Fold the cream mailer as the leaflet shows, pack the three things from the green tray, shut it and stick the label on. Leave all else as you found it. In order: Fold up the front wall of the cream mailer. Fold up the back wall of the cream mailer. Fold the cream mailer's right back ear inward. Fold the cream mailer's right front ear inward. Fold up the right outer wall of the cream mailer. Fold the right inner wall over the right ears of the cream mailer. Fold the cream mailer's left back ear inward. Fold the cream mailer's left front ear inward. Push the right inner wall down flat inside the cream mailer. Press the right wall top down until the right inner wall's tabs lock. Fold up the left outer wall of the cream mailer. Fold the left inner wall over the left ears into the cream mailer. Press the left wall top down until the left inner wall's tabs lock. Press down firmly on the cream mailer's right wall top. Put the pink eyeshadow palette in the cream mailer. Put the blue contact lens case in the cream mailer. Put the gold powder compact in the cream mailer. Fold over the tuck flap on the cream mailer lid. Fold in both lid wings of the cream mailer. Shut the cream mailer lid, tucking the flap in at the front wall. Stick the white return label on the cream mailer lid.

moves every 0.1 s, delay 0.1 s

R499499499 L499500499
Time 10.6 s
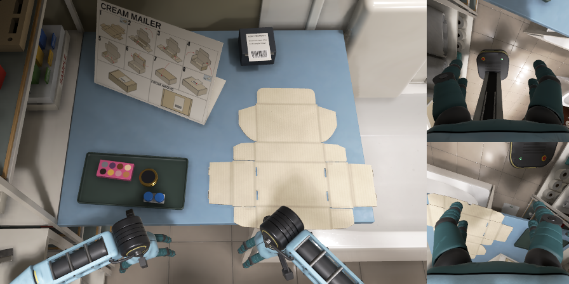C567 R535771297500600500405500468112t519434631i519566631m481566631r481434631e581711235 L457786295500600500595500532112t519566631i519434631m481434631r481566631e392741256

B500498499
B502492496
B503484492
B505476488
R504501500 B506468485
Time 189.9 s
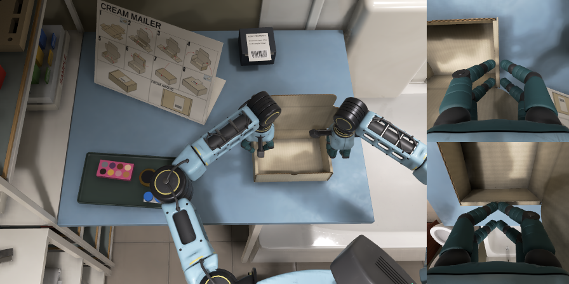C567 R592802378508600500498500600000t518494631i519507631m481504630r481491631e645750327 L532797379500600500400500501007t518511631i519489631m481488631r481512631e475754329

R500508499
R500510499t500506497i500490496m500492496r500509496
R501512500t500514493i500478488m500480488r500522488
R501514500t500521487i500468478m500470478r500532478
R501514499i500468479
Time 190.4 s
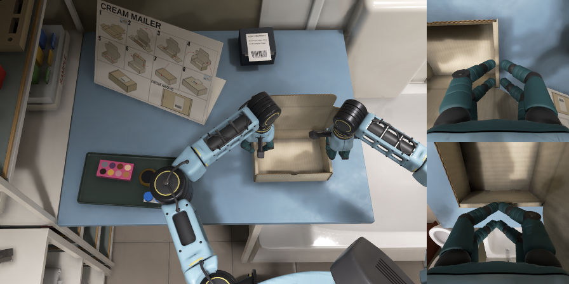C567 R592803378508600501498499600000t518495630i519507630m481503630r481492630e645751326 L532797379500600500400500501007t518511631i519489631m481488631r481512631e475754329

R501515499r500531479
Rt501520489m500471479
hold
Rt501521489i500468480
hold
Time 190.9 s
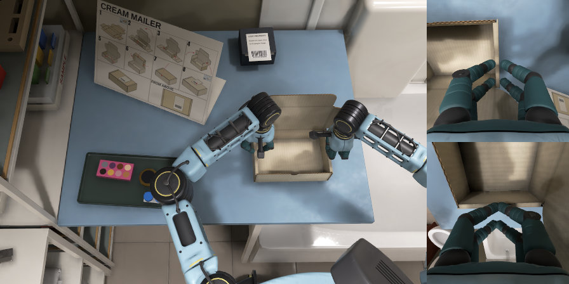C567 R592803378507600501498499600000t518496629i519506629m481502629r481493630e645751326 L532797379500600500400500501007t518511631i519489631m481488631r481512631e475754329

Rm500470479r500532479
R501514499i500467479
R501510499
R501506499
R501500499
R501494498
R501486498t500522487
R500480498
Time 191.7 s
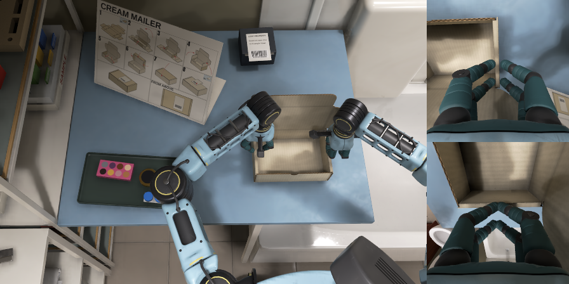C567 R592803378508600500498500600000t519496630i519505630m481502630r481492631e645751327 L532797379500600500400500501007t518511631i519489631m481488631r481512631e475754329

R500483497i500467477
R500490498
hold
hold
hold
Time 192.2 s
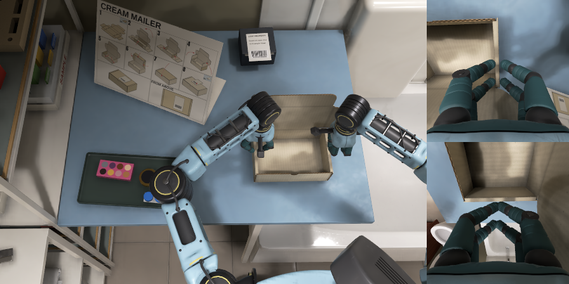C567 R593797378508600500498500600000t518496630i519506631m481502630r481492631e645748327 L532797379500600500400500501007t518511631i519489631m481488631r481512631e475754329

R509498485500488500500t500520488i500468478m500471479r500531479 L481499497500493500500t500506500i500494500m500494500r500506500
R519495472499476501500t500512492i500479485m500482486r500521486 L461499494500485500500t500518500i500482500m500483500r500518500e472498486
R526494462499467502500t500494498i500500496m500503497r500501496 L446498493500480500500t500526501i500471500m500472500r500529500
R528493459498465502500t500482501i500516500m500519501r500486500 L443497492500479500500t500526500i500473500m500473500r500527500
R528493460498465501500t500482502i500518502m500520502r500484502e540498473 L442497493500479500500
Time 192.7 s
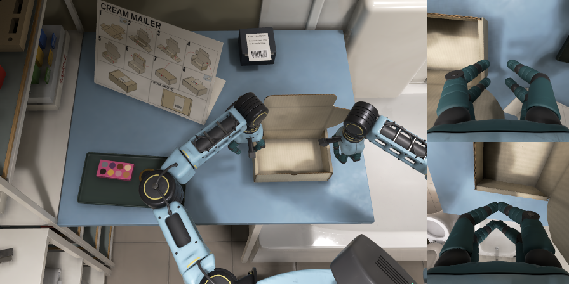C567 R598796371507600502475500597000t518494629i519506629m481504629r481492630e654749323 L521797378500600500401500487038t518528632i519474632m481474632r481526632e467753325

R529493461498465501500 L442498494500478500500
R528493461497465501500t500496500i500507501m500508501r500494501 L442499493499478501500
R528493460497465501500m500502500 L443498493499478501500
R529493460497465501500 L444498493500479501500
R529493460498465501500 L443498493500479501500
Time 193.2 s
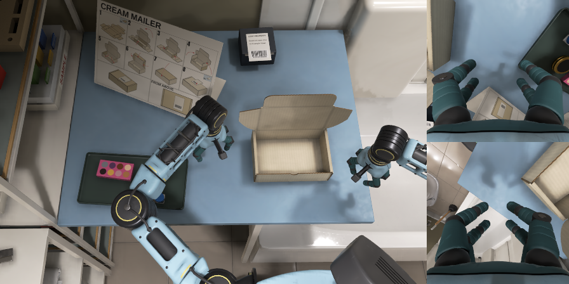C567 R610793354504600503429501570029t518477631i519522631m481522631r481478631e671748310 L496796375500600500411500455072t518544631i519456631m481456631r481544631e453753312

R529494460498465501500t500501500i500499500r500501500 L443498493500479501500
R528493460498465501500 L443497493500479500500
R528493460497465501500m500499500 L443497493500479500500
R527493463497466501500t500501500i500499500r500501500 L443498493500478501500
R519496474498476501500 L443498493500478501500e489494481
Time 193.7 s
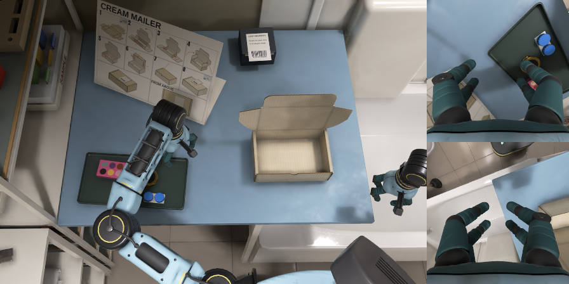C567 R623790337501600502403500524027t518478631i519522631m481522631r481478631e683748292 L470795372501600500430501429072t518544631i519456631m481456631r481544631e444752301

L443498493500479501500
L443497494500479501500
L443498494500479501500
L444499493500478501500
L445503493500478500500
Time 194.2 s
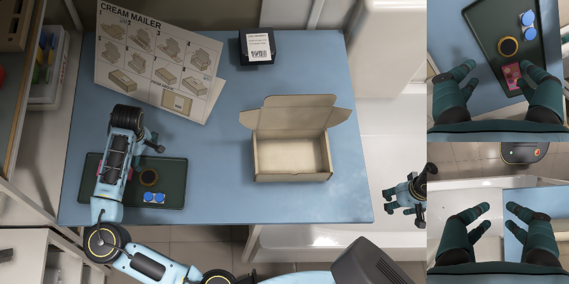C567 R627789331500600500400500503026t518479631i519521631m481521631r481479631e687748284 L444794369500600500457500410072t518544631i519456631m481456631r481544631e440751294

L450513493500479501500
L456523494500480501500
L472520496500486501500
L487511498501493501500
hold
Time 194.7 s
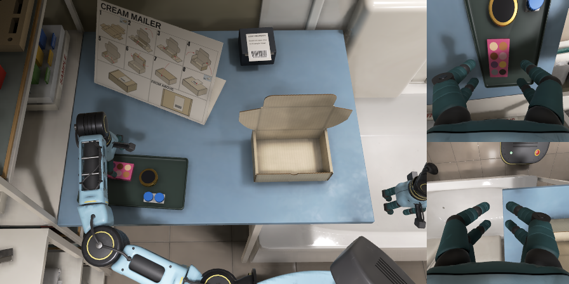C567 R627789331500600500400500504026t518479631i519521631m481521631r481479631e687748284 L423800367501600499487500401072t518544631i519456631m481456631r481544631e440752292

hold
hold
hold
hold
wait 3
L502514498500501500500
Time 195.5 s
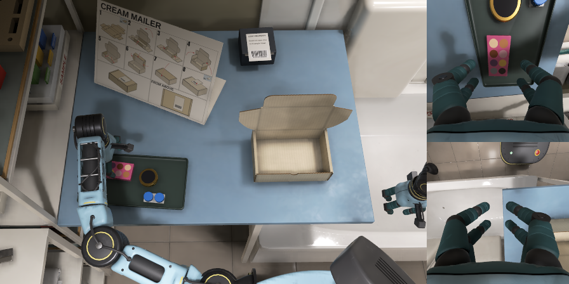C567 R627789331500600500400500504026t518479631i519521631m481521631r481479631e687748284 L423801367500600500488500401072t518544631i519456631m481456631r481544631e440752292

L502528497
L502536497500501500500
L500533498
L500527498
L501522499
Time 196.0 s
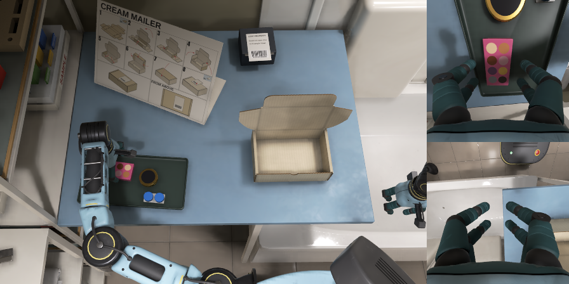C567 R627789331500600500400500504026t518479631i519521631m481521631r481479631e687748284 L423812366500600500487500401072t518544631i519456631m481456631r481544631e440754291

L501517499
L501512499
L501507499
hold
hold
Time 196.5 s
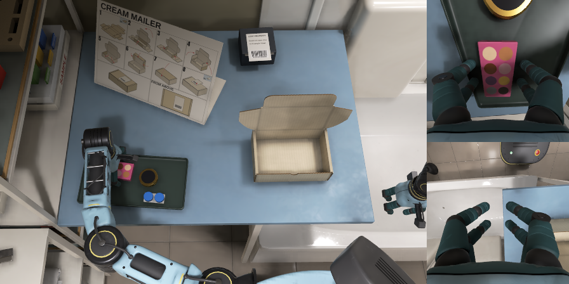C567 R627789331500600500400500504026t518479631i519521631m481521631r481479631e687748284 L423819366500600500487500401072t518544631i519456631m481456631r481544631e440756292

hold
Lt500495500i500505500m500504500r500496500
hold
Lt500495500m500504500r500496500
Lt500495500i500505500m500504500r500496500
Lt500495500i500505500m500504500r500495500
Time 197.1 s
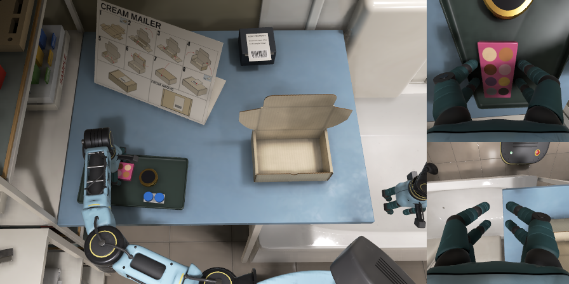C567 R627789331500600500400500504026t518479631i519521631m481521631r481479631e687748284 L423820366500600500487500401063t518539631i519460631m481459631r481541631e440756292

Lt500495500i500505500m500504500
Lt500495500i500505500m500505500r500495500
Lt500495500i500505500m500505500r500495500
Lt500500499i500500499m500505500r500495500
Lt500501500m500500499r500495500
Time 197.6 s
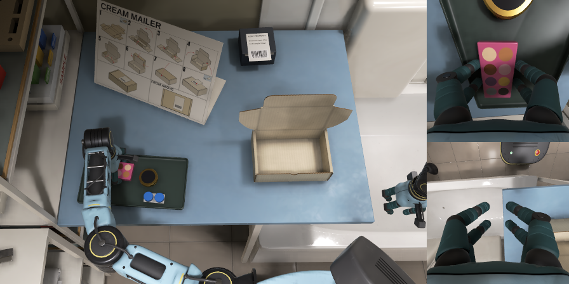C567 R627789331500600500400500504026t518479631i519521631m481521631r481479631e687748284 L423820366500600500487500401052t518533631i519465631m481465631r481535631e440756292

Lt500497499i500504499m500504499r500497499
Lt500493499i500510499m500509498r500491498
Lt500490498i500515498m500515498r500486497
Li500515498m500515498
Lt500491499
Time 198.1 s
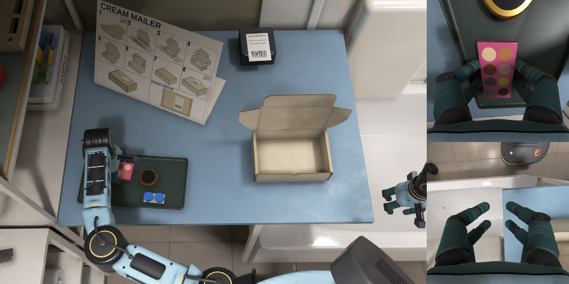C567 R627789331500600500400500504026t518479631i519521631m481521631r481479631e687748284 L423820366500600500487500401050t518532630i519466631m481466631r481532631e440756292

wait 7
L500497499
L500489499
L500478499500501500500
L501466499500504500500
L502457499500507500500
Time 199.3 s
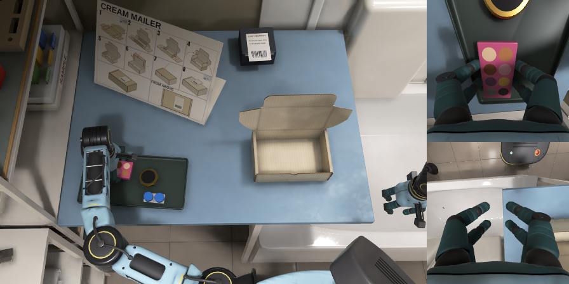C567 R627789331500600500400500504026t518479631i519521631m481521631r481479631e687748284 L423815366500600500486500401050t518532631i519466631m481466631r481532631e440755291

L504452499500511500500
L509452500500514500500e500489503
L525464502500516500500e500490503
L542480503500517500500
L555492504499517500500
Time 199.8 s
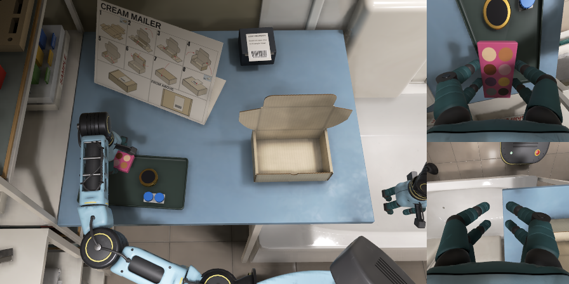C567 R627789331500600500400500504026t518479631i519521631m481521631r481479631e687748284 L428797367500600501468501405050t518532631i519466631m481466631r481532631e439751291

L560497504499517500500
L562499505500517500500
L563499505500516499500
L563499504500517499500
L563500504500517499500
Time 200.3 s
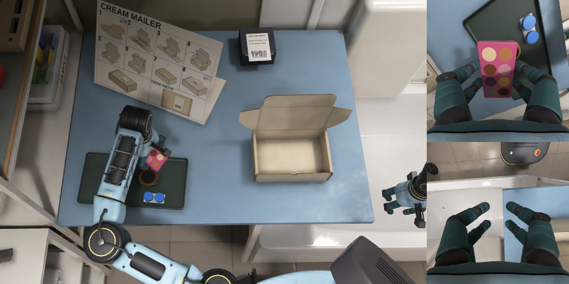C567 R627789331500600500400500504026t518479631i519521631m481521631r481479631e687748284 L454796370499600500445500417050t518532631i519466631m481466631r481532631e441751294

L563500504500517499500
L563500505500516499500e515500526
L562499505500516499500
L562499505500517500500
L562499505500517500500
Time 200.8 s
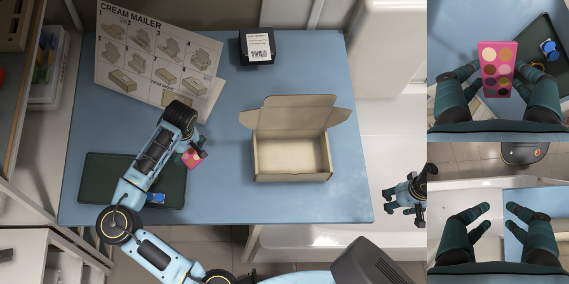C567 R627789331500600500400500504026t518479631i519521631m481521631r481479631e687748284 L482796373500600500425500434050t518532631i519466631m481466631r481532631e446752304

L562499504500517499500
L562499504500517499500
L561499504500517499500
L561499504500517499500
L561499505500517499500
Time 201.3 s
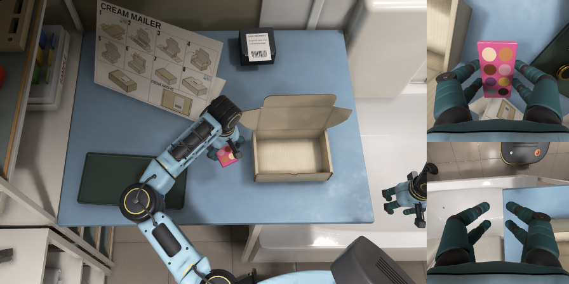C567 R627789331500600500400500504026t518479631i519521631m481521631r481479631e687748284 L509796376500600500410499456050t518532631i519466631m481466631r481532631e458753318

L562499505501516500500e543497527
L561499504501517500500e544496524
L560500504501517499500e545496521
L557502504500517499500
L550507503500516499500
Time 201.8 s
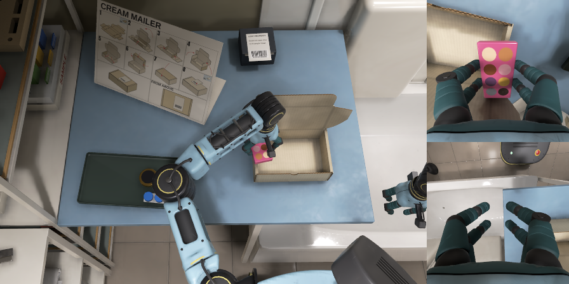C567 R628789331500600500400500504026t518479631i519521631m481521631r481479631e687748284 L537796378499600500402499480050t518532631i519466631m481466631r481532631e476753329

L541512502501516499500
L525510501501511499500
hold
hold
L498500499
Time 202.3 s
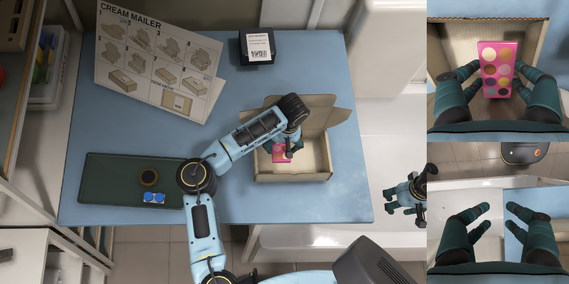C567 R628789331500600500400500504026t518479631i519521631m481521631r481479631e687748284 L551800380500600500400500497050t518532631i519466631m481466631r481532631e490754334

hold
hold
hold
L498499499
R499499498 L497499499
hold
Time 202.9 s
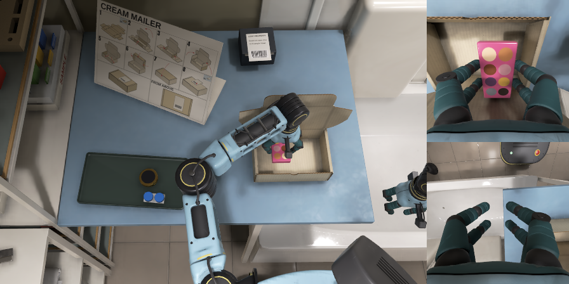C567 R628789331500600500400500504026t518479631i519521631m481521631r481479631e687748284 L550800380500600500400500497050t518532631i519466631m481466631r481532631e490754334

hold
hold
L499512499
L499525499
L499534499
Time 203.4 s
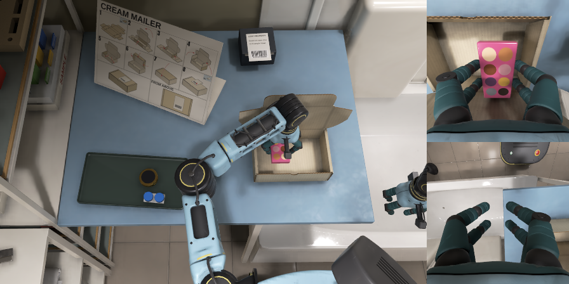C567 R628789331500600500400500504026t518479631i519521631m481521631r481479631e687748284 L550802380500600500400500497050t518532631i519466631m481466631r481532631e489754333

L498535499
L499531498
L499527498
L499521498
L499516499
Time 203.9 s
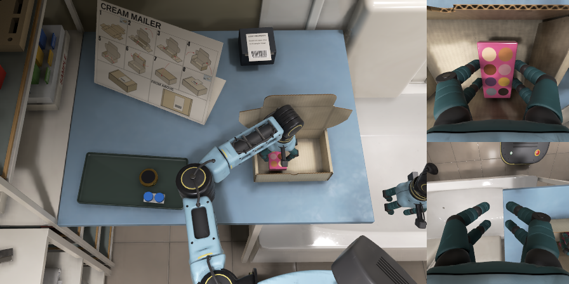C567 R628789331500600500400500504026t518479631i519521631m481521631r481479631e687748284 L550816380500600500400500497050t518532631i519466631m481466631r481532631e489761333

L499510499
L499505499
L499502499
hold
hold
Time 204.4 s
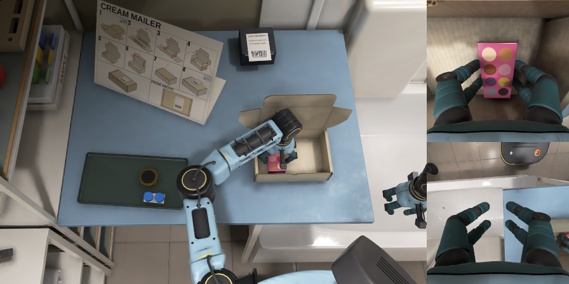C567 R628789331500600500400500504026t518479631i519521631m481521631r481479631e687748284 L550820380500600500400500497050t518532631i519466631m481466631r481532631e489763332

Lt500493499i500511498m500510498r500490498
Lt500498500i500504500m500504500r500497500
L499499499t500501500i500499500m500499500r500501500
Lt500503500i500497500m500497500r500503500
Lt500505500i500495500m500495500r500505500
Lt500509500i500492500m500492500r500508500
Lt500506500i500495500m500495500r500506500
Li500498500m500498500
hold
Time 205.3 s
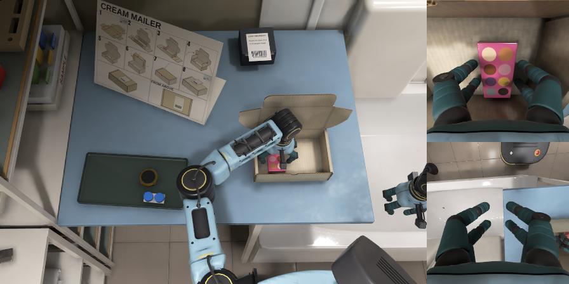C567 R628789331500600500400500504026t518479631i519521631m481521631r481479631e687748284 L550820380500600500400500497066t518541631i519459631m481459631r481540631e489763332

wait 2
L499497499e501496501
L499492499e500494501
L499479499e500489502
L499466499e500483503
L500451499e501480503
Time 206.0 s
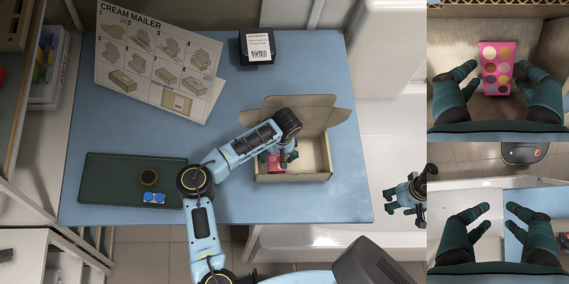C567 R628789331500600500400500504026t518479631i519521631m481521631r481479631e687748284 L550817380500600500400500497067t518541631i519458631m481459631r481541631e489761332

L496446497500498500500e498479502
L475458490500490500500e479485497
L452476483500480500500e455494487
L435490477499473500500e442499479
R497499499500500499500 L429495475499471500500
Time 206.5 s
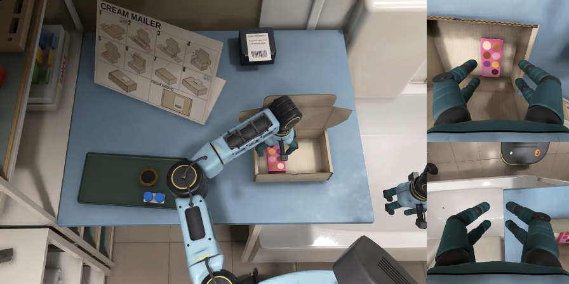C567 R628789331499600500400499504026t518479631i519521631m481521631r481479631e687748284 L543799377500600501401500487067t518541631i519458631m481459631r481541631e481754331

L429496474499470500500
L430496474499470501500
L430496474499470501500
L429496474499470501500
R500499499 L429496474499470500500
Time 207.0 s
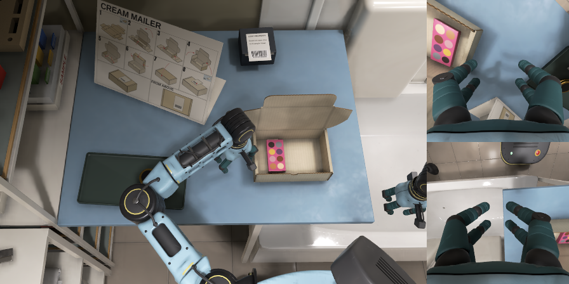C567 R627789331500600500400500504026t518479631i519521631m481521631r481479631e686748284 L513797366500600501416501445067t518541631i519458631m481459631r481541631e456754316

L429497474499469500500
L429496474499469500500
L429496474499469501500
L430496474499470501500
L431500474499470501500
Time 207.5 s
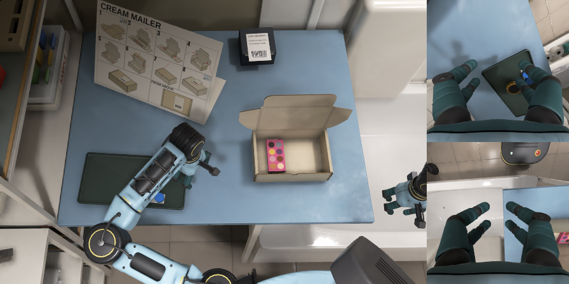C567 R627789331500600500400500504026t518479631i519521631m481521631r481479631e686748284 L482795355501600501450501413067t518541631i519458631m481459631r481541631e439752291

L436512475499470501500
L444523478499472501500
L463520485500480501500
L481511493
hold
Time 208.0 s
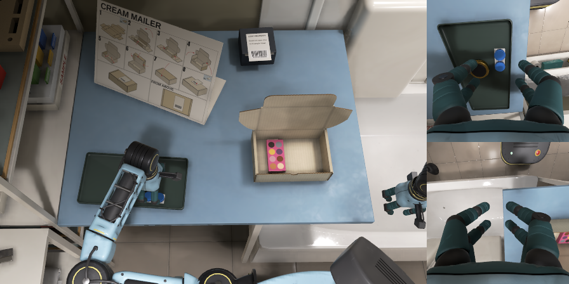C567 R627789331500600500400500504026t518479631i519521631m481521631r481479631e686748284 L456800345500600500490500400067t518541631i519458631m481459631r481541631e435748271

L500500499
hold
hold
hold
L501499499
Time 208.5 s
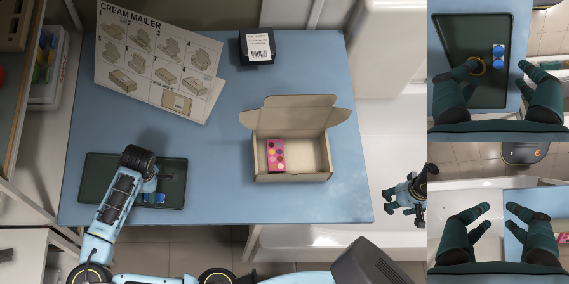C567 R627789331500600500400500504026t518479631i519521631m481521631r481479631e686748284 L454801345500600500493500400067t518541631i519458631m481459631r481541631e435747270

L502499499
hold
hold
hold
L502505498500502500500t500494500i500506500m500506500r500494500
L503510497500503500500t500488500i500512500m500512500r500488500
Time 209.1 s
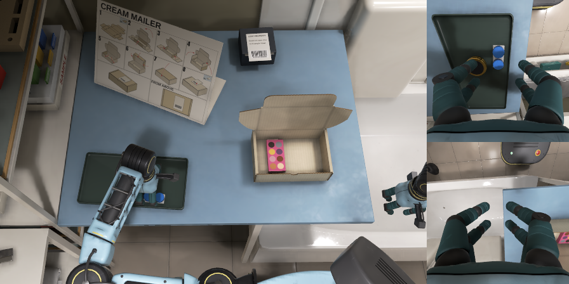C567 R627789331500600500400500504026t518479631i519521631m481521631r481479631e686748284 L455801345500600500493500400066t518541631i519459631m481459631r481541631e435747270

L502513497500503500500t500488500i500512500m500512500r500488500
L501514498t500489500i500512500m500512500r500489500
L501514498t500497499i500505499m500505499r500495499
L501515499t500497500i500504500m500504500r500496500
L501514499t500498499i500504499m500504499r500496499
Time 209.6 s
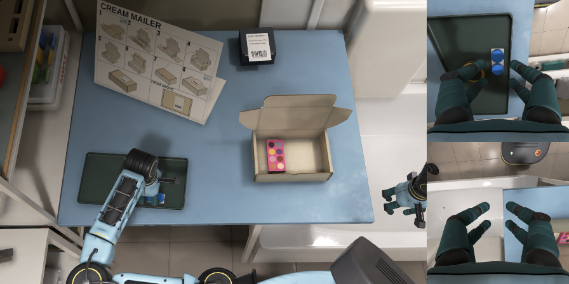C567 R627789331500600500400500504026t518479631i519521631m481521631r481479631e686748284 L455807344500600500490500401038t518527630i519473631m481473631r481527631e435748270

L500514499t500494499i500508498m500509498r500491498
L500514499t500499500i500502500m500502500r500498500
L500514499t500497500i500505499m500506499r500494499
L500514499t500502501i500497501m500497501r500503501
L500513499
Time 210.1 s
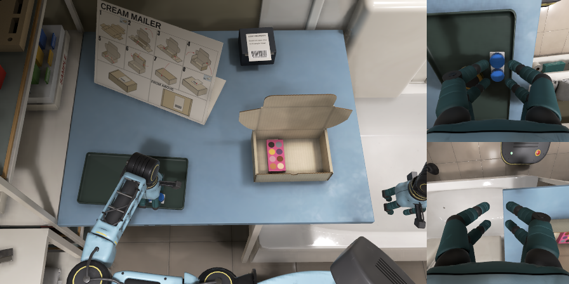C567 R627789331500600500400500504026t518479631i519521631m481521631r481479631e686748284 L455814344500600500490500401029t518523630i519478630m481479630r481521630e435748271

L500510499
L501505501
L501501506
L502499510
L502499509
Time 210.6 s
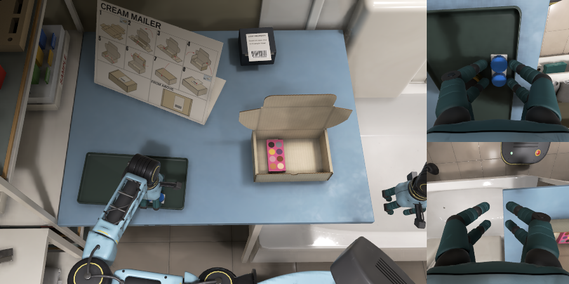C567 R627789331500600500400500504026t518479631i519521631m481521631r481479631e686748284 L455817345500600500490500401034t518525631i519475631m481476631r481524631e435749272

hold
L500501499
L500502496
L500505496
L500507497
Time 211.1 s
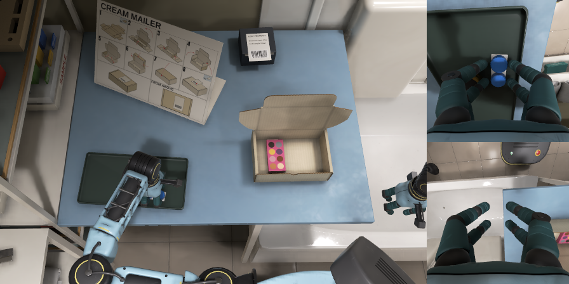C567 R627789331500600500400500504026t518479631i519521631m481521631r481479631e686748284 L456818347500600500490500401034t518525631i519475631m481476631r481524631e435750274

L500506498
hold
hold
hold
Lt500496500i500504500m500504500r500496500
hold
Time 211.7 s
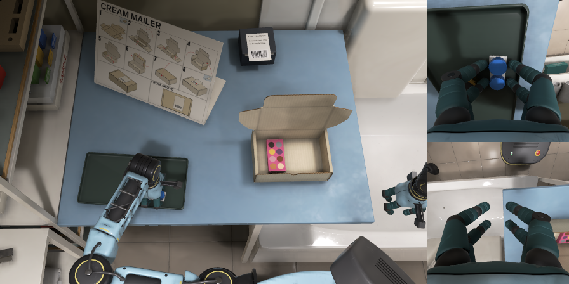C567 R627789331500600500400500504026t518479631i519521631m481521631r481479631e686748284 L456820346500600500490500401034t518525631i519475631m481476631r481524631e435750274

Lt500496500m500504500r500496500
Lt500496500i500504500m500504500r500496500
Lt500496500m500499500r500501500
Lt500499500i500501500m500502500r500498500
Lt500497499i500506498m500508498r500493498
L500500499t500493497i500511496m500513496r500488496
Lt500492497i500513496m500514495r500487496
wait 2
